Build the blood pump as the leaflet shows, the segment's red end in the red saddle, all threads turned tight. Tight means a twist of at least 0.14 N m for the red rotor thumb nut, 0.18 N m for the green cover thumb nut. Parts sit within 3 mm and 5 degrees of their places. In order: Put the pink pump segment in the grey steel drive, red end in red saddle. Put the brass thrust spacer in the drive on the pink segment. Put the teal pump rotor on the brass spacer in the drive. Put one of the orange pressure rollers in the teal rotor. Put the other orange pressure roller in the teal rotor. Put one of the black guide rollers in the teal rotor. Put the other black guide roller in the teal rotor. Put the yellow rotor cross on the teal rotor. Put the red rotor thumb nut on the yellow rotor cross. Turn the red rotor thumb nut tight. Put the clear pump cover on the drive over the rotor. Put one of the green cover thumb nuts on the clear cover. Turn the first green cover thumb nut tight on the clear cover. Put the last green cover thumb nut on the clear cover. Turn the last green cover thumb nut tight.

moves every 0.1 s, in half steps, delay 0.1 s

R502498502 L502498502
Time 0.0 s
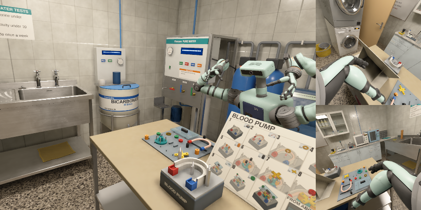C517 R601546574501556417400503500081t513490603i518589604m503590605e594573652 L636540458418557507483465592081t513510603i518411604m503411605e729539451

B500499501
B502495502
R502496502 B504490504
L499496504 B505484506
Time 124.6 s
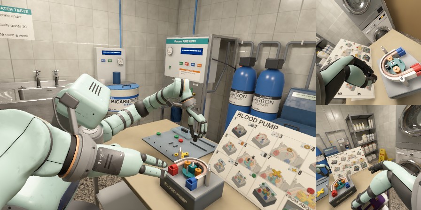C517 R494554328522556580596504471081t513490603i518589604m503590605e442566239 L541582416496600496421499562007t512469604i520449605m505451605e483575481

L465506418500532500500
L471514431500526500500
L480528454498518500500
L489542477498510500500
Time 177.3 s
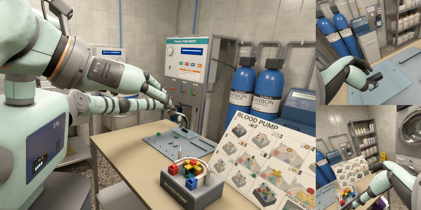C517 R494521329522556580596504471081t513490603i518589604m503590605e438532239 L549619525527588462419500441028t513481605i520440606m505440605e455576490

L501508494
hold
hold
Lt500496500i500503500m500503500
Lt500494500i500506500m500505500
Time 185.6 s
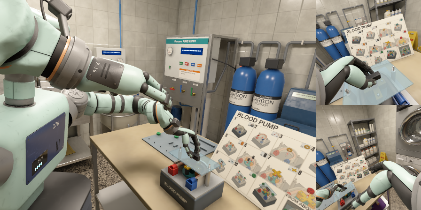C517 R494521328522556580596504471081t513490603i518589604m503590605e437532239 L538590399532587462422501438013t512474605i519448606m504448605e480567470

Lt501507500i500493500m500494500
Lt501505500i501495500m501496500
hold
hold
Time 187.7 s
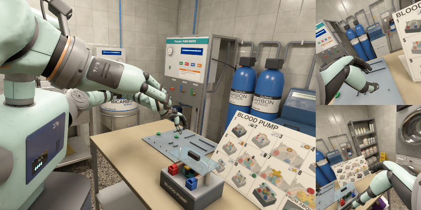C517 R494521328522556580596503471081t513490603i518589604m503590605e438532239 L535595464541591490447515417036t512485605i520437605m505436605e447555497

L495536598501488508500
L497538595502490514500
L499538595500492518500
L497540595499494520500
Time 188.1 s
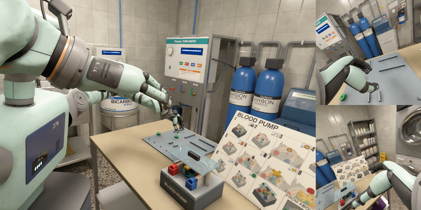C517 R494521328522556580596503471081t513490603i518589604m503590605e438532239 L534604485532594493452510413036t512485605i520437605m505436605e441553499

L496540593499494520500
L497536585501494520500
L498530573500494518500
L497522551500496514500
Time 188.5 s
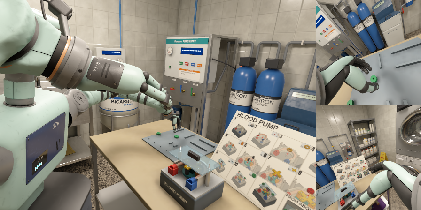C517 R494521329522556580596503471081t513490603i518589604m503590605e438532239 L534613505518598493455502411036t512485605i520437605m505436605e442556499

L498512531501498508500
L498502514
L498498502
L498496498500500500500
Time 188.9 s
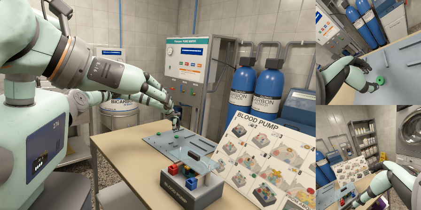C517 R494521329522556580596503471081t513490603i518589604m503590605e438532239 L534615509514599493456500410036t512485605i520437605m505436605e443557498

hold
hold
L502508498
L503524496
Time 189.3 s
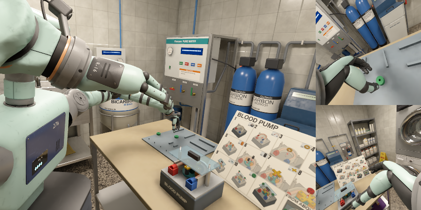C517 R494521329522556580596503471081t513490603i518589604m503590605e438532239 L534616509514599493455500410036t512485605i520437605m505436605e444558498

L503530496
L503528496
L502524498
L500520498
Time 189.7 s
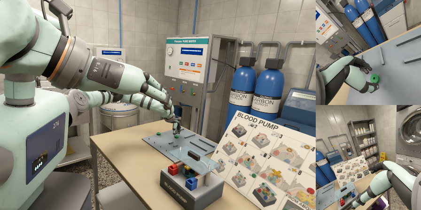C517 R494521329522556580596504471081t513490603i518589604m503590605e438532239 L535623508514599493455500410036t512485605i520437605m505436605e445562497

L498510498
L498502498
hold
Lt500497500i500501500m500501500
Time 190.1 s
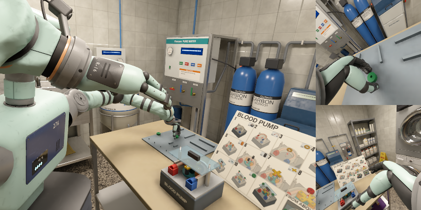C517 R494521329522556580596503471081t513490603i518589604m503590605e438532239 L535625508514599493456500410036t512485605i520437605m505436605e446563497

Lt500494500i500504500m500505500
Li500504500
Lt500495500i500504500m500505500
Lt500495500i500504500m500505500
Li500504500m500505500
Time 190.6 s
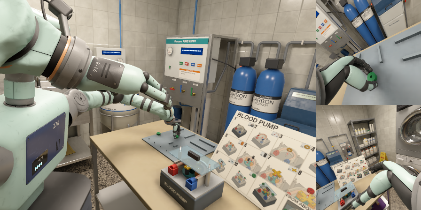C517 R494521329522556580596503471081t513490603i518589604m503590605e438532239 L535625508514599493456500410025t513479605i520441605m505442605e446563497

Lt500496500i500504500m500505500
Lt500501500i500504500m500499500
Li500505500m500499500
Lt501493499i500501500m500503499
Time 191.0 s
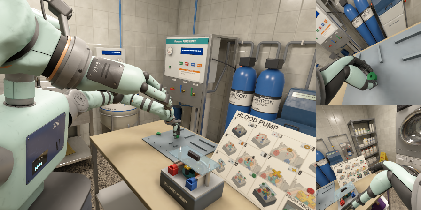C517 R494521329522556580596503471081t513490603i518589604m503590605e438532239 L535625508514599493456500410022t512478605i520445605m505444606e446563497

Lt501486496i499502499m500507498
Lt501489497i499501499m500505498
Lt501490497i499503498
Lt500490497i499505498m500506498
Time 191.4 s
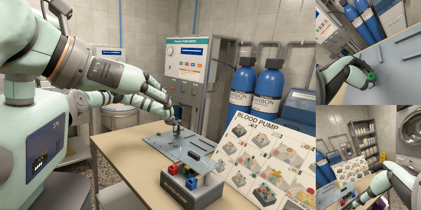C517 R494521329522556580596503471081t513490603i518589604m503590605e438532239 L535625508514599493456500410019t513476604i520444605m505444605e446563497

Lt500489497i499506499m500507498
hold
Lt500488497
hold
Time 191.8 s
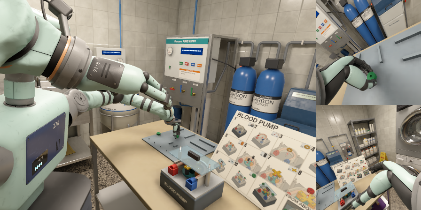C517 R494521329522556580596503471081t513490603i518589604m503590605e438532239 L535625508514599493456500410019t513476604i520445605m505445605e446563497

hold
L500496498
hold
hold
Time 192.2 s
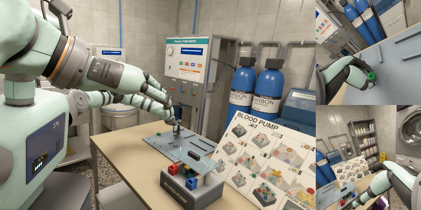C517 R494521329522556580596503471081t513490603i518589604m503590605e438532239 L535625508514599493456500410019t513476604i520445605m505444605e446563497

L498478498
L497458494
L499442478
L502434457500504500500
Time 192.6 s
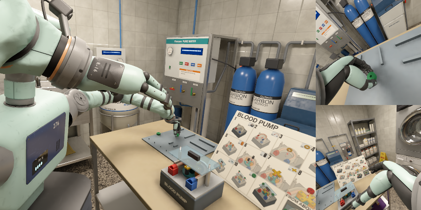C517 R494521329522556580596503471081t513490603i518589604m503590605e438532239 L535619507514599493456500410019t513476604i520445605m505444605e445560497

L507438430500508500500
L508448410500510500500t501485496i500506498m499508497
L509454402500512500500t501484495i499507498m499509497
L509454400500512500500
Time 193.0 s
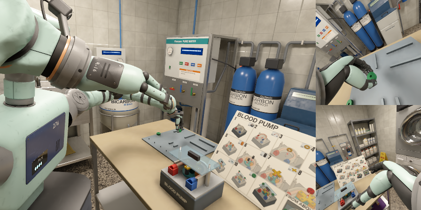C517 R494521329522556580596503471081t513490603i518589604m503590605e438532239 L537607491514599493450500413018t513475604i520445605m505444605e448557496

L509454400500512500500i499507498
L509454400500512500500m500509496
L509454400500512500500
L507454402500512500500
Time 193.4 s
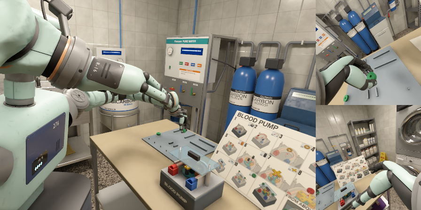C517 R494521329522556580596503471081t513490603i518589604m503590605e438532239 L539597469513599492442501418018t513475604i520445605m505445605e457557492

L507454402500512500500
L509454400500512500500
L509460398498512500500
L509466398498512500500
